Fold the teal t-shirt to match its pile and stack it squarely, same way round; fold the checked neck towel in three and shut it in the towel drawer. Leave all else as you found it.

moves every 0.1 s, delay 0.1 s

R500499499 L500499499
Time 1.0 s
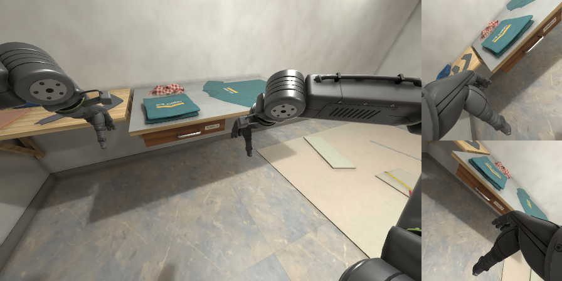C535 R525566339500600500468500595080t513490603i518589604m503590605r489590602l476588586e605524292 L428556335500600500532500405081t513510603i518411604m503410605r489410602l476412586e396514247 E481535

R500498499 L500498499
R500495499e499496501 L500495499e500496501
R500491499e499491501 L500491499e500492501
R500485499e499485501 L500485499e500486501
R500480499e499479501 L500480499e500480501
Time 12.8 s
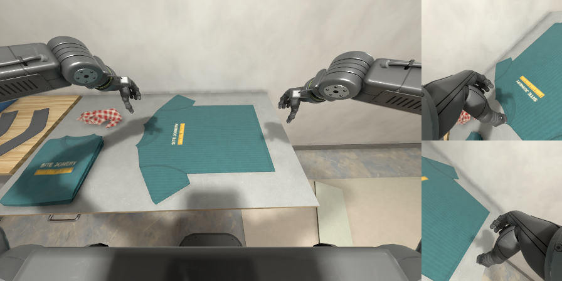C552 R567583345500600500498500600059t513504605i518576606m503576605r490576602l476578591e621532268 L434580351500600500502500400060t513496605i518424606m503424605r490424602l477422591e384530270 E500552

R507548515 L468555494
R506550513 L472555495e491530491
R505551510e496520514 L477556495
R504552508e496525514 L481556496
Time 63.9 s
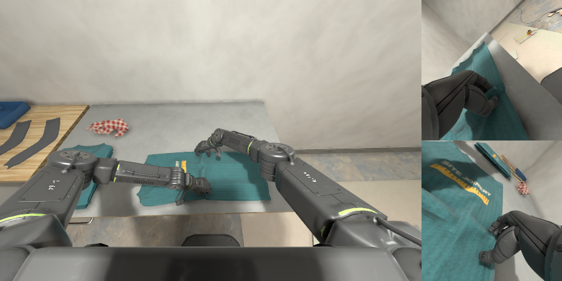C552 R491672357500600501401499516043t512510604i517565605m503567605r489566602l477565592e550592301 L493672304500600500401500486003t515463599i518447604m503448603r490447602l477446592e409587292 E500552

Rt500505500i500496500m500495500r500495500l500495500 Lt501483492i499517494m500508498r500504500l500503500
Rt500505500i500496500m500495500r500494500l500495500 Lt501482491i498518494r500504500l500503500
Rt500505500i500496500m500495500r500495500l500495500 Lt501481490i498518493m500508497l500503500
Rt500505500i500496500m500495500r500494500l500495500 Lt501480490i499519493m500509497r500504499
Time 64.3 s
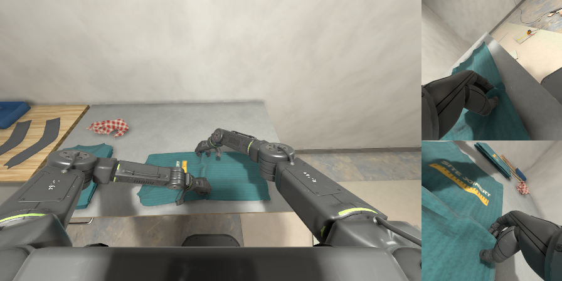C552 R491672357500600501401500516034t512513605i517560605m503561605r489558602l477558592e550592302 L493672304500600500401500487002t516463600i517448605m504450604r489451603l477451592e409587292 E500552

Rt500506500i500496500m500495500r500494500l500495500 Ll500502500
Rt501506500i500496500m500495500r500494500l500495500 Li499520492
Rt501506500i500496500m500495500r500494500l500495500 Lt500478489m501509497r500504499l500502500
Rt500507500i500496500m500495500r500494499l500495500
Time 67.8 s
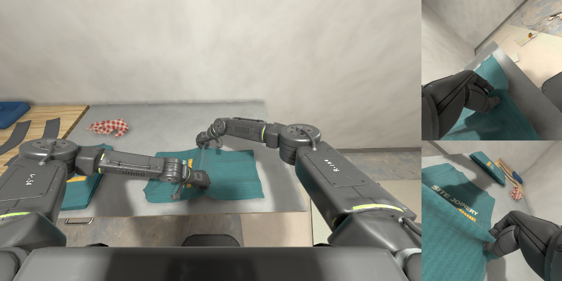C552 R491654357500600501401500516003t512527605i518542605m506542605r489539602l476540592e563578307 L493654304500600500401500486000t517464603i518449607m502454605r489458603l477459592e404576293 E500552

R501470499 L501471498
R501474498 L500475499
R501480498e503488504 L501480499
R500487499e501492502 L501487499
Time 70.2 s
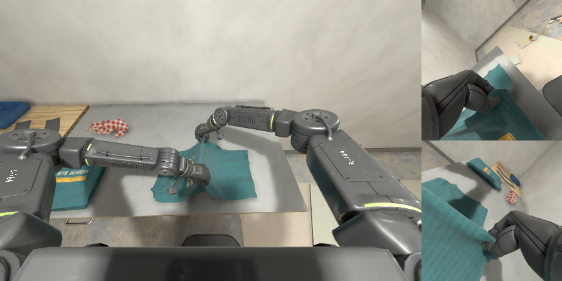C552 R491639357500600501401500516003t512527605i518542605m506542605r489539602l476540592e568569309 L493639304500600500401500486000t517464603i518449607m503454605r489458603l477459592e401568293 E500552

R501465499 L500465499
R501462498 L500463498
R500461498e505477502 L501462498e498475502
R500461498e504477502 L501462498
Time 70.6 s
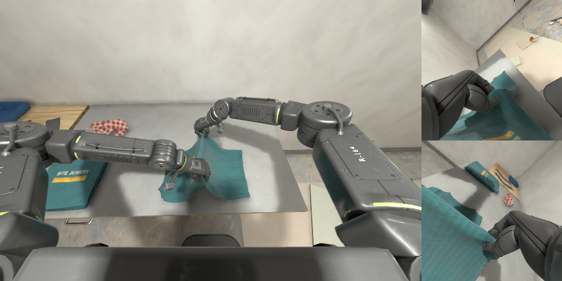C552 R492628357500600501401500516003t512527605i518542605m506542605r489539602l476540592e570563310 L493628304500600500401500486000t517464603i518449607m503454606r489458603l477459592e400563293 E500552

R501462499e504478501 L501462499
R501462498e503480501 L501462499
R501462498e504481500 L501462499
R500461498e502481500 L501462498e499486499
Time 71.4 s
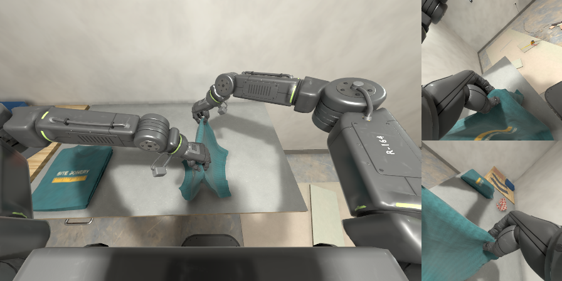C552 R492604356500600501401500516003t512527605i518542605m506542605r489539602l476540592e573549310 L493604304500600500401500486000t517464603i518449607m503454606r489458603l477459592e398549292 E500552

R500461499 L501462499
R500462498 L501462498
R500462498 L500462498
R501463498 L501463498
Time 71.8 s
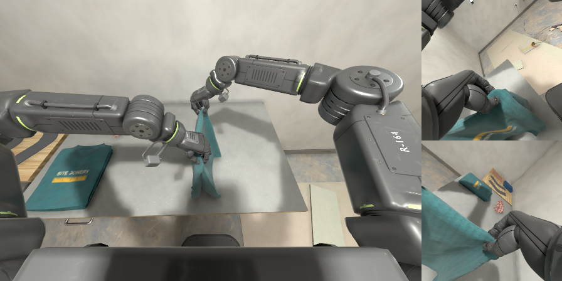C552 R491592356500600501401500516003t512527605i518542605m506542605r489539602l476540592e574543310 L493592304500600500401500486000t517464603i518449607m503454606r489458603l477459592e397542291 E500552

R501467498 L501468499
R501474498 L501475499
R501483499e497491499 L501484499
hold
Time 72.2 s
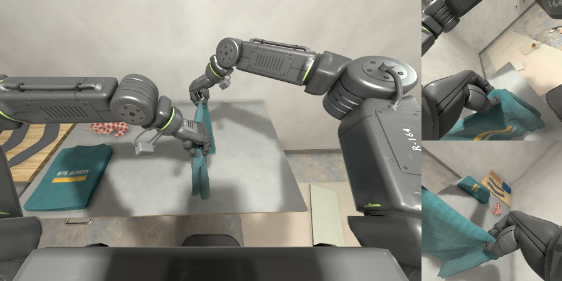C552 R492582356500600501401500516003t512527605i518542605m506542605r489539602l476540592e574539309 L493583304500600500401500486000t517464603i518449607m503454606r489458603l477459592e397538290 E500552

hold
hold
hold
hold
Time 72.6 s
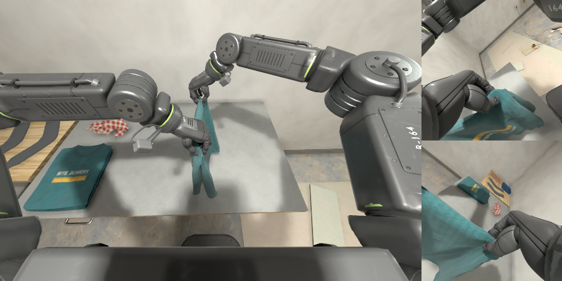C552 R492581357500600501401500516003t512527605i518542605m506542605r489539602l476540592e574537309 L493582304500600500401500486000t517464603i518449607m503454606r489458603l477459592e397537290 E500552

hold
hold
hold
hold
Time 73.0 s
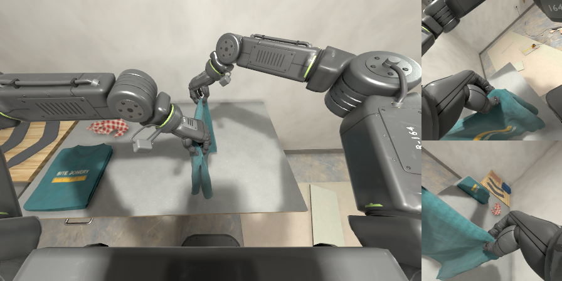C552 R492581356500600501401500516003t512527605i518542605m506542605r489539602l476540592e574537309 L493582304500600500401500487000t517464603i518449607m503454606r489458603l477459592e397537290 E500552

hold
hold
hold
hold
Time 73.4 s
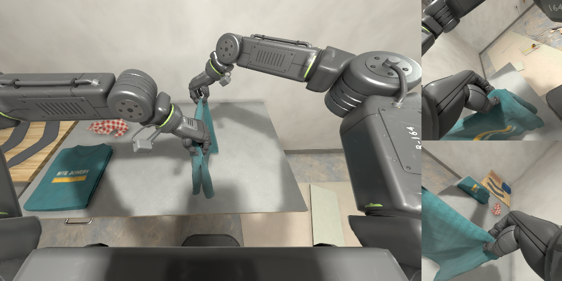C552 R492581356500600501401500516003t512527605i518542605m506542605r489539602l476540592e574537309 L493582304500600500401500486000t517464603i518449607m503454606r489458603l477459592e397537290 E500552

hold
hold
hold
hold
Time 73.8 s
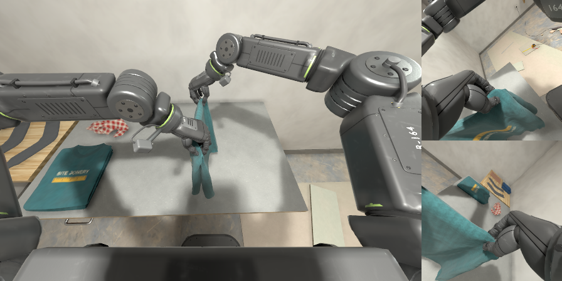C552 R492581356500600501401500516003t512527605i518542605m506542605r489539602l476540592e574537309 L493582304500600500401500486000t517464603i518449607m503454606r489458603l477459592e397537290 E500552

hold
hold
hold
B500501500
B499504499
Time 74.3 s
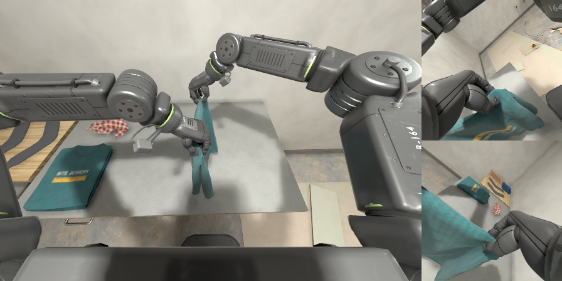C552 R492581356500600501401500516003t512527605i518542605m506542605r489539602l476540592e574537309 L493582304500600500401500486000t517464603i518449607m503454606r489458603l477459592e397537290 E500552

R500499498 L500499498 B498508497
B497513495
B497518494
B496523493
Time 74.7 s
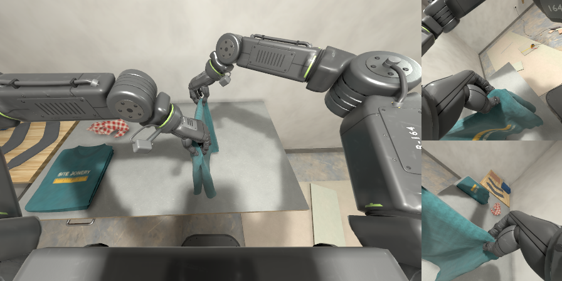C552 R491581356500600501401499516003t512527605i518542605m506542605r489539602l476540592e574537309 L493582303500600500401500486000t517464603i518449607m503454606r489458603l477459592e397537289 E500552

B495527491
B493532489
B493536488
B492540487
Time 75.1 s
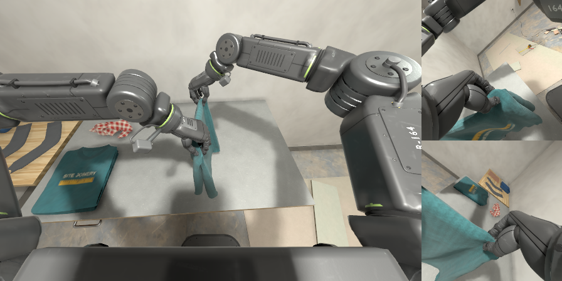C552 R491581356500600501401499516003t512527605i518542605m506542605r489539602l476540592e575537309 L493582303500600500401500486000t517464603i518449607m503454606r489458603l477459592e398537289 E500552

B492544486
B491548484
B490552483
B490555482
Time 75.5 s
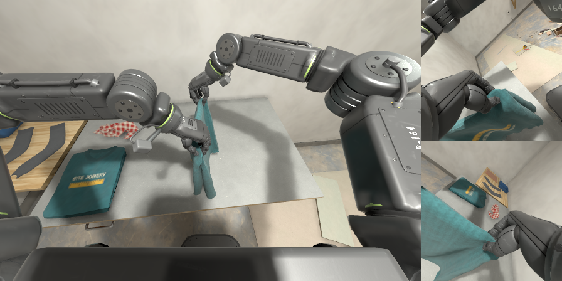C552 R491581356500600501401499516003t512527605i518542605m506542605r489539602l476540592e575537310 L493582303500600500401500486000t517464603i518449607m503454606r489458603l477459592e399537289 E500552

B489558481
B489560480
B488563479
B488565479
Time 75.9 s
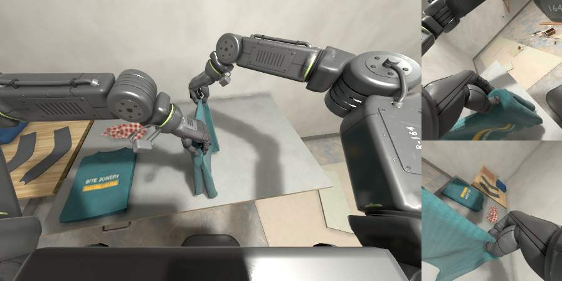C552 R492581356500600501401500516003t512527605i518542605m506542605r489540602l476540592e576537310 L493582303500600500401500486000t517464603i518449607m503454606r489458603l477459592e399537289 E500552

B488567478
B487569477
B487571476
B487572476
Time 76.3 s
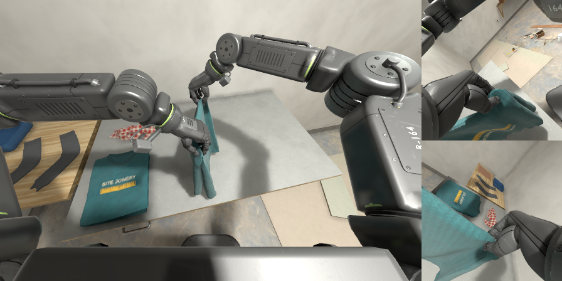C552 R491581356500600501401500516003t512527605i518542605m506542605r489540602l476540592e576537310 L493582303500600500401500486000t517464603i518449607m503454605r489459603l477459592e400537289 E500552

B487572477
B487572477
B487572476
B487572476
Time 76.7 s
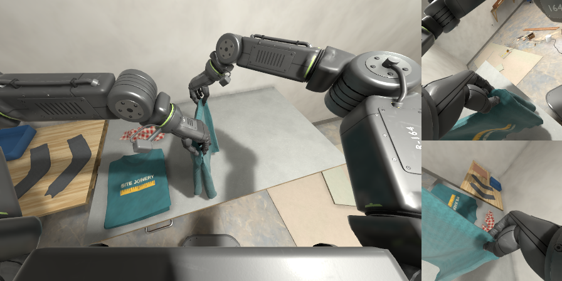C552 R492581356500600501401500516003t512527605i518542605m506542606r489540602l476540592e577537310 L493582304500600500401500486000t517464603i518449607m503454605r489459603l477459592e400537290 E500552

B487572476
B487571477
B487569477
B487567478
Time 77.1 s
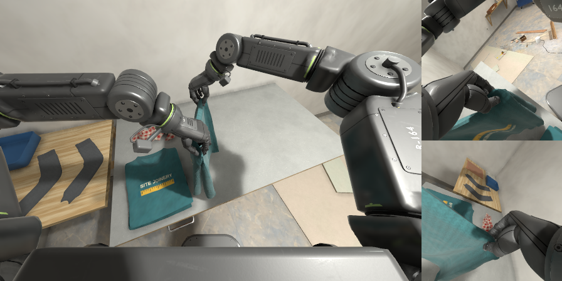C552 R492581356500600501401500516003t512527605i518542605m506542606r489540602l476540592e577537310 L493582304500600500401500486000t517464603i518449607m503454605r489459603l477459592e400537290 E500552

B488566478
B489564479
B489561480
B489558481
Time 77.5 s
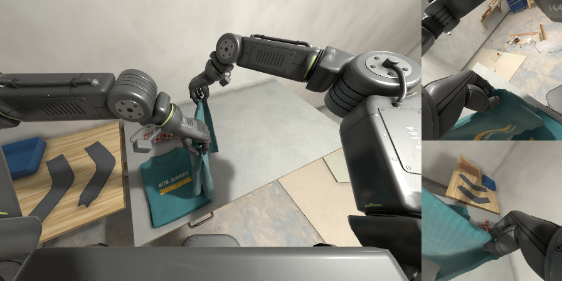C552 R492581357500600501401500516003t511527605i518542605m506542606r489540602l476540592e576537310 L493582304500600500401500486000t517464603i518449607m503454605r489459603l477459592e400537290 E500552

B489555482
B490552482
B491549484
Rm498489494 B492545485
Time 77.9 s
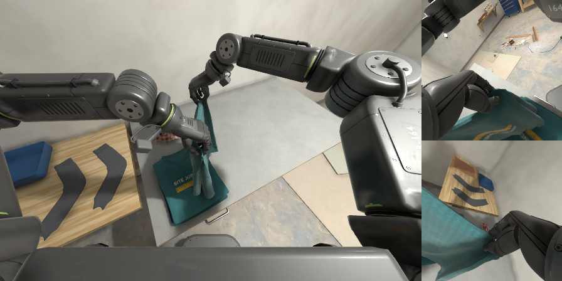C552 R492581356500600501401500516003t511527605i518542605m506542606r489540602l476540592e576537310 L493582304500600500401500486000t518464603i518449607m503454605r489459603l477459592e399537290 E500552

B492541487
B493537488
B494533489
B495528490
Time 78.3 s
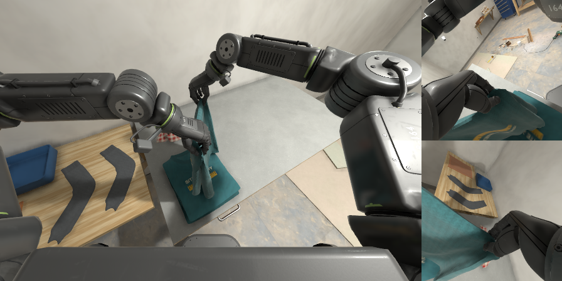C552 R492581356500600501401500516003t511527605i518542605m505542606r489540602l476540592e576537309 L493582304500600500401500486000t518464603i518449607m503454605r489459603l477459592e399537290 E500552

B495524492
B496519494
B497514495
Rm499488494 B498509497
